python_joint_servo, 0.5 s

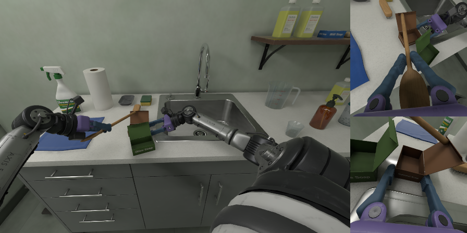R joints 16 52 -11 80 -65 52 -71, 580 -399 928, 64 68 -35, 73 -68 0, 60. L joints 67 -16 -44 44 -109 63 -12, 602 -218 1025, 10 -80 -59, -80 -42 43, 9. Torso joints 259. Camera 101 -66 1370, 57 -62 -54, -73 -68 0
right.servo_j([0.285, 0.910, -0.188, 1.395, -1.135, 0.913, -1.236])
right.gripper.move(0.060)
left.servo_j([1.170, -0.276, -0.775, 0.775, -1.902, 1.096, -0.211])
left.gripper.move(0.009)
torso.move(0.259)

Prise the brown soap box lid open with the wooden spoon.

right.servo_j([0.289, 0.908, -0.190, 1.393, -1.134, 0.920, -1.240])
right.gripper.move(0.057)
left.servo_j([1.139, -0.241, -0.786, 0.849, -1.916, 1.094, -0.176])
left.gripper.move(0.000)
